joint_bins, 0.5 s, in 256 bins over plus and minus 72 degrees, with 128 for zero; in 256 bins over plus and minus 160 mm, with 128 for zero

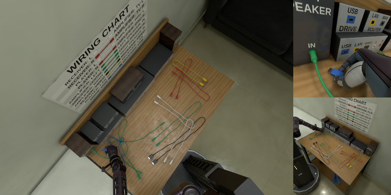R joints 90 11 125 104 -16 -22 -39, 319 -591 12, 38 -32 -86, -54 -84 7, 5, tips 15 28 104, 13 53 106, 5 37 59, -8 34 52, -18 33 47. Torso joints 568. Base. Camera 81 -462 1240, -15 -19 -97, -79 62 0

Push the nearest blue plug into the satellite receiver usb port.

124 125 126 127 131 130 128 0 128 128 128 128 128 128 128 128 128 128 128 128 128 128 128 128 128 128 128
